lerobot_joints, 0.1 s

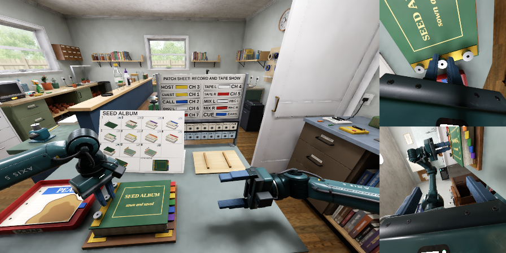R joints 82 70 -105 115 2 45 -23, 369 -109 150, -3 100 -6, -1 -6 -100, 96. L joints 77 58 -73 114 -94 98 115, 415 247 84, 0 -1 -100, -87 50 -1, 19. Torso joints 371. Base. Camera 120 -4 472, 90 -4 -43, -4 -100 0
{"right_j1.pos": 82.2, "right_j2.pos": 69.8, "right_j3.pos": -105.2, "right_j4.pos": 115.4, "right_j5.pos": 1.6, "right_j6.pos": 45.4, "right_j7.pos": -22.8, "right_grip.pos": 88, "left_j1.pos": 76.5, "left_j2.pos": 57.9, "left_j3.pos": -72.6, "left_j4.pos": 114.1, "left_j5.pos": -93.9, "left_j6.pos": 97.6, "left_j7.pos": 114.9, "left_grip.pos": 17, "t1.pos": 371.3, "forward.pos": 0.0, "left.pos": 0.0, "turn_left.pos": 0.0}

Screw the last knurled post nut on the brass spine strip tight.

{"right_j1.pos": 82.0, "right_j2.pos": 69.6, "right_j3.pos": -105.2, "right_j4.pos": 115.0, "right_j5.pos": 1.7, "right_j6.pos": 45.5, "right_j7.pos": -23.0, "right_grip.pos": 87, "left_j1.pos": 76.6, "left_j2.pos": 57.8, "left_j3.pos": -72.9, "left_j4.pos": 113.9, "left_j5.pos": -94.8, "left_j6.pos": 96.9, "left_j7.pos": 84.5, "left_grip.pos": 13, "t1.pos": 372.6, "forward.pos": 0.0, "left.pos": 0.0, "turn_left.pos": 0.0}
